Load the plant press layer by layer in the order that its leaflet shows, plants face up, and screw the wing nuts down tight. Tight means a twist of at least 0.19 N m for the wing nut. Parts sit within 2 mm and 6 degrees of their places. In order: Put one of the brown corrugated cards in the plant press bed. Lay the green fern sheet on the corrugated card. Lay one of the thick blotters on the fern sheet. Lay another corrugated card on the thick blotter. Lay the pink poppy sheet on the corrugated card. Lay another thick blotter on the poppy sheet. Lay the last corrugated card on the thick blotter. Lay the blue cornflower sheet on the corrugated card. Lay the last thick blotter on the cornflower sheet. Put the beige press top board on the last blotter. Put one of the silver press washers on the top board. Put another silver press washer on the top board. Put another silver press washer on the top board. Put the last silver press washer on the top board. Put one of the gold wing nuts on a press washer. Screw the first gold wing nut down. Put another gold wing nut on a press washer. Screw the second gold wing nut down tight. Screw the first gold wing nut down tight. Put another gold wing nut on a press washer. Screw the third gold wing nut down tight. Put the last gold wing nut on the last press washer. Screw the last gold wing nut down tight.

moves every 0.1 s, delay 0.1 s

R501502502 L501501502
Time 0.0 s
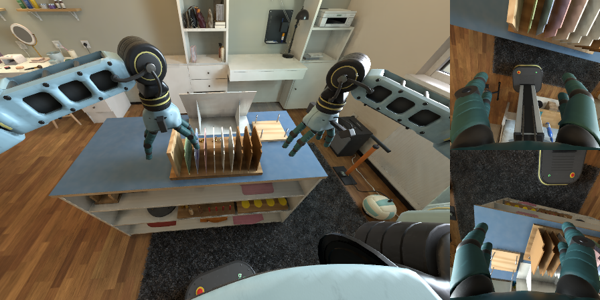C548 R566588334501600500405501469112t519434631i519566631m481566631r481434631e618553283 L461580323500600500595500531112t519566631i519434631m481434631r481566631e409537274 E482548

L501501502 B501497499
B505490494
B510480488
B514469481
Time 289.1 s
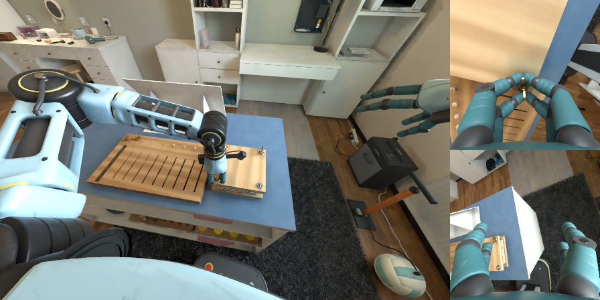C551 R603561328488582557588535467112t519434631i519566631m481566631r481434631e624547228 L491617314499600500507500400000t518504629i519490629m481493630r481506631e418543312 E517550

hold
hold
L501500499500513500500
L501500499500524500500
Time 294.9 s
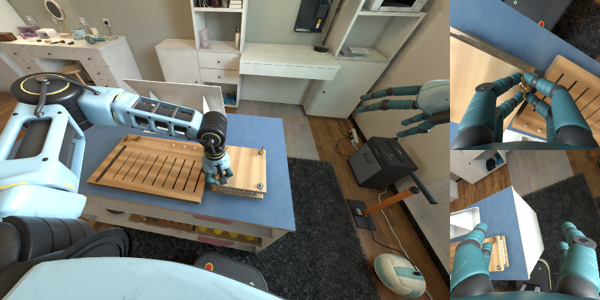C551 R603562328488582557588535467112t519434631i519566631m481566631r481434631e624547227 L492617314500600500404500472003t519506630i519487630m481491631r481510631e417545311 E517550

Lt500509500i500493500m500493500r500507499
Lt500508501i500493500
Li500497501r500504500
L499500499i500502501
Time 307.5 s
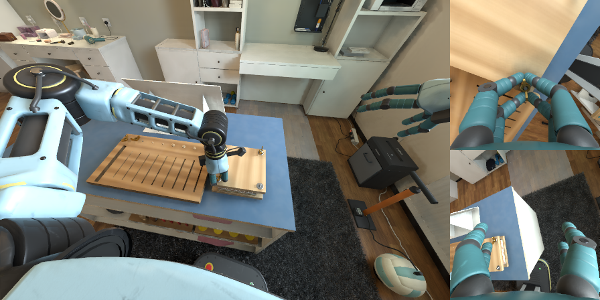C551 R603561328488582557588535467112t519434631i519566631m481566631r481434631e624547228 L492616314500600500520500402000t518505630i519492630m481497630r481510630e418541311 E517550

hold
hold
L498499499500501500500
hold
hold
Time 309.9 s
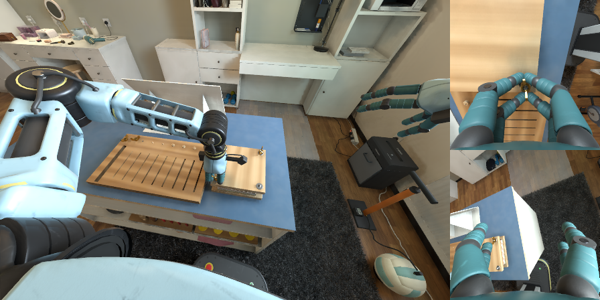C551 R603561328488582557588535467112t519434631i519566631m481566631r481434631e624547228 L492616314500600500481500402000t518505630i519492630m481496630r481510630e418542311 E517550

hold
hold
hold
hold
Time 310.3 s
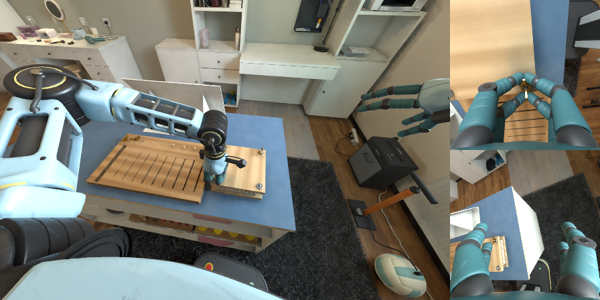C551 R603561328488582557588535467112t519434631i519566631m481566631r481434631e624547228 L492616314500600500469500405000t518505630i519492630m481496630r481510630e418541311 E517550

L499499499500509500500
L499499499500516500500
L499499499500515500500
L499499499500510499500
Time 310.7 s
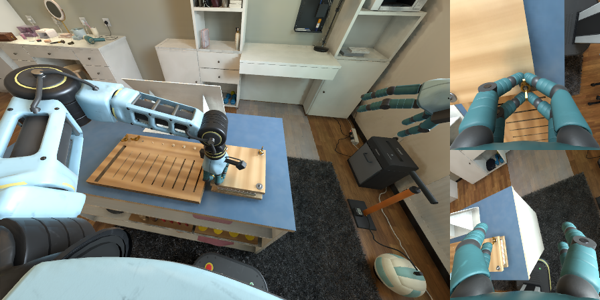C551 R603561328488582557588535467112t519434631i519566631m481566631r481434631e624547228 L492616314500600500458500409000t518505630i519492630m481496630r481510630e418542311 E517550

Li500543459
hold
hold
hold
L499499499500508500500
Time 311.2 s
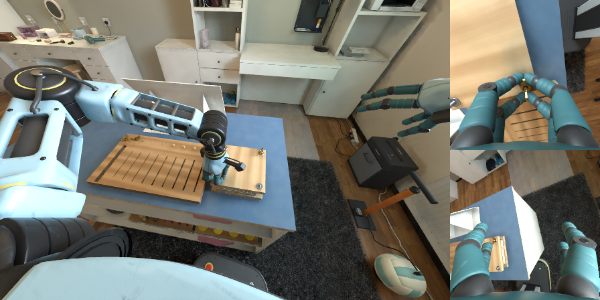C551 R603561328488582557588535467112t519434631i519566631m481566631r481434631e624547228 L492616314500600500455500411000t518505630i519492630m481496630r481510630e418542311 E517550

L499499499500515500500
L499499499500515500500
L499499499500510500500
hold
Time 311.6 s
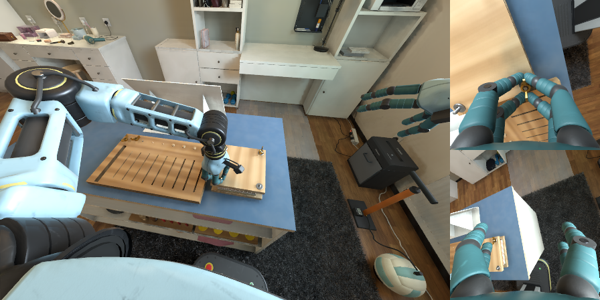C551 R603561328488582557588535467112t519434631i519566631m481566631r481434631e624547228 L492616314500600500443500418000t518505630i519492630m481496630r481510630e418542311 E517550

hold
hold
L499499499500509500500i500543458m500533474
L499499499500516500500
L499499499500516500500
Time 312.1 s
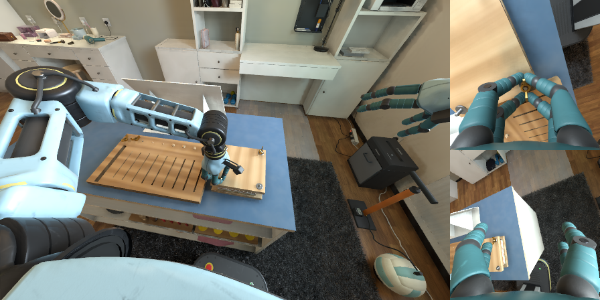C551 R603561328488582557588535467112t519434631i519566631m481566631r481434631e624547228 L492616314500600500439500421000t518505630i519492630m481496630r481510630e418542311 E517550

hold
hold
hold
hold
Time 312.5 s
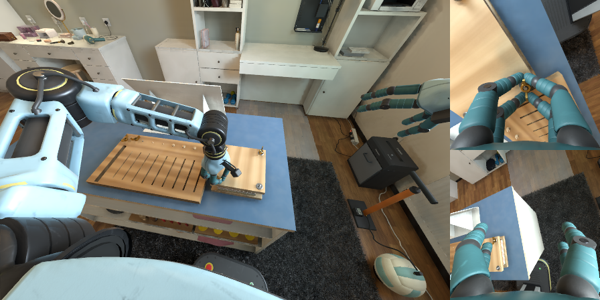C551 R603561328488582557588535467112t519434631i519566631m481566631r481434631e624547228 L492616314500600500431500427000t518505630i519492630m481497630r481510630e418542311 E517550

L499499499500508499500
L499499499500513499500
L499499499500513500500
L500499498500509500500
L500499498t501473480m500531476
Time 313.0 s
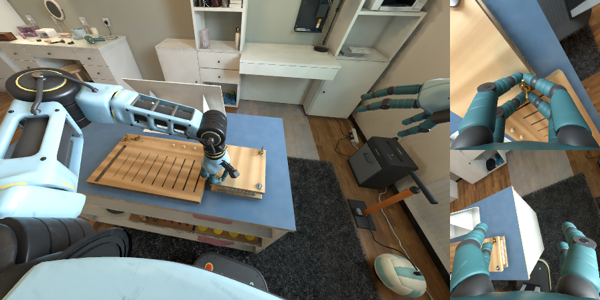C551 R603561328488582557588535467112t519434631i519566631m481566631r481434631e624547228 L492616314500600500425500434000t518503629i519490631m481498630r481511630e418543311 E517550

hold
hold
L500499498500501500500t500479486i500538470m500524483r500467478
L500497498500500500500t500493496i500515493m500509496r500487495
L500489498t500501500i500499500m500499500r500501500e499491498
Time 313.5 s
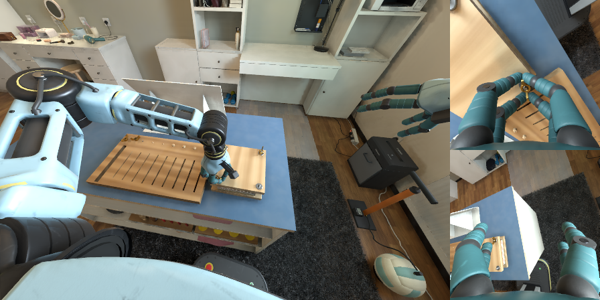C551 R603561328488582557588535467112t519434631i519566631m481566631r481434631e624547227 L492616314500600500424500435000t519503629i519489631m481497630r481512630e418543311 E517550

L500480499500498500500e499488497
L501475501500488500500t500502499i500498499m500498499r500502499e497484496
L502476503500475500500t500506499i500496499m500495499r500504499
L504482506500458500500t500510501i500496500m500490501r500505500
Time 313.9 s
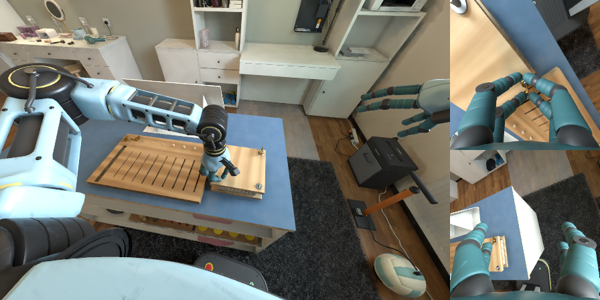C551 R603561328488582557588535467112t519434631i519566631m481566631r481434631e624547228 L492610315500600500428500430002t519505629i519487631m481496630r481514630e417539311 E517550

L506487508500445500500t500509502m500490501r500501501
L509492510500437500500m500493501
L512494511501433500500t500503501e513489502
L514496513501432500500e517489503
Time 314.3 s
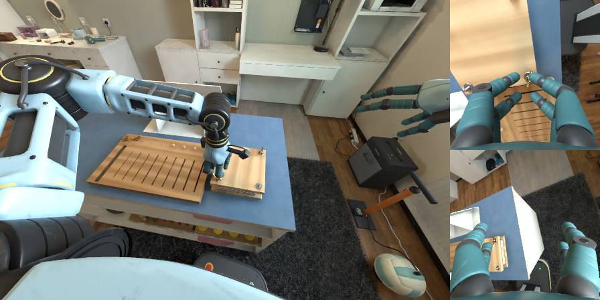C551 R603561328488582557588535467112t519434631i519566631m481566631r481434631e624547228 L494606317499600500479500402015t519515631i519484631m481486631r481516631e420537311 E517550

L516497514501432500500m500499500e519489503
L517498516500432500500e520491503
L517498516500432499500e520490502
L517498516501432499500e520491502
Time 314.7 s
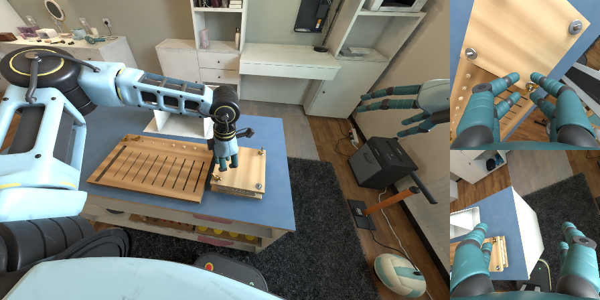C551 R603561328488582557588535467112t519434631i519566631m481566631r481434631e624547228 L499604322499600499553500415016t519516631i519484631m481484631r481516631e426534312 E517550

L517498516501433500500e521491502
L518498516501433500500
L518498516501433500500
L518498516501432500500
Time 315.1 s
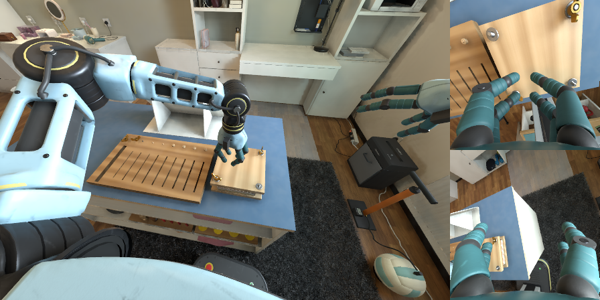C551 R603561328488582557588535467112t519434631i519566631m481566631r481434631e624547228 L505604328499600499597501474016t519516631i519484631m481484631r481516631e433532313 E517550

L517498516501432500500
L517498516501432500500e523491498
L517498516501432499500e523490497
L517498516501432499500
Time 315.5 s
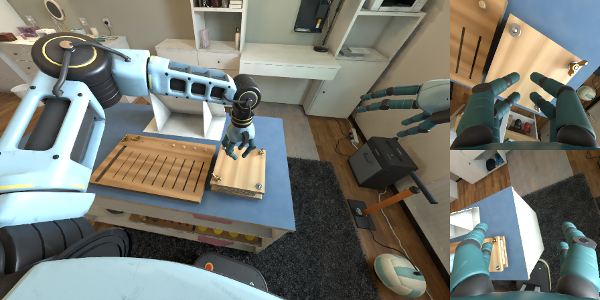C551 R603561328488582557588535467112t519434631i519566631m481566631r481434631e624547228 L512603334499600499583501556016t519516631i519484631m481484631r481516631e441530313 E517550

L518497516501432500500
L518499515501432500500
L520501514501432500500
L522505512501433499500
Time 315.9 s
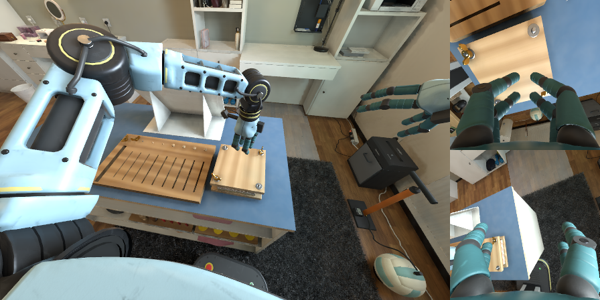C551 R603561328488582557588535467112t519434631i519566631m481566631r481434631e624547228 L517602338499600499531501595016t519516631i519484631m481484631r481516631e449528312 E517550

L524507510501433499500
L525510508500432499500
L526511507500432500500e536505493
L526512507500434500500e537506491
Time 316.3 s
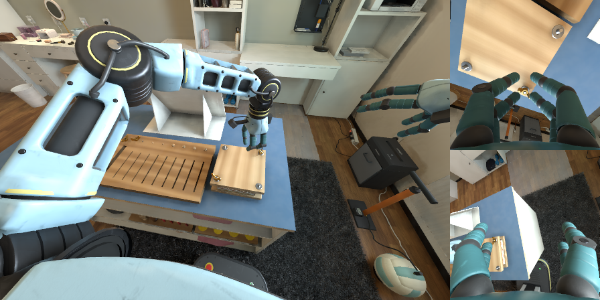C551 R603561328488582557588535467112t519434631i519566631m481566631r481434631e624547228 L525604342500600499457500590016t519516631i519484631m481484631r481516631e459530311 E517550

L526512506501438500500
L521510504501450499500
L515507503501463499500
L507504501501479499500e509506499
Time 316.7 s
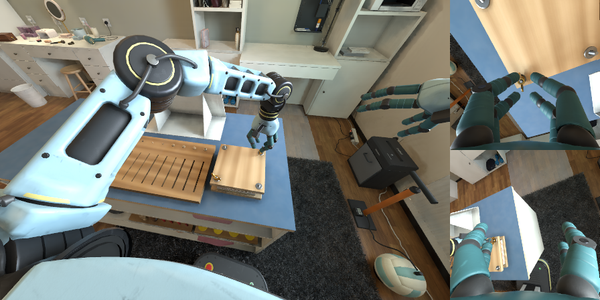C551 R602561328488582557588535467112t519434631i519566631m481566631r481434631e624547228 L534608344500600499409500541016t519516631i519484631m481484631r481516631e469532309 E517550

hold
hold
L499501500500499500500
hold
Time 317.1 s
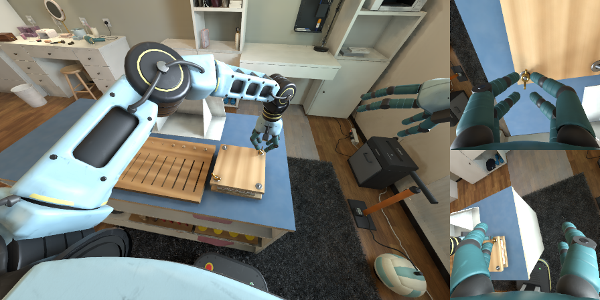C551 R602561328488582557588535467112t519434631i519566631m481566631r481434631e624547228 L535608345500600500406500533016t519516631i519484631m481484631r481516631e470533309 E517550

hold
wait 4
L498501499
L497502499
hold
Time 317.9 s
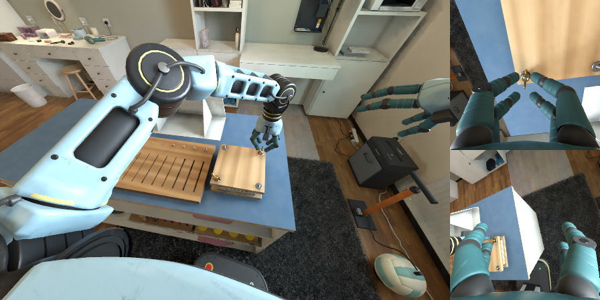C551 R602561328488582557588535467112t519434631i519566631m481566631r481434631e624547228 L535609345500600500406500533016t519516631i519484631m481484631r481516631e470533309 E517550

hold
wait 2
L499504499500501500500
L498509499500503500500
L498515499500505500500
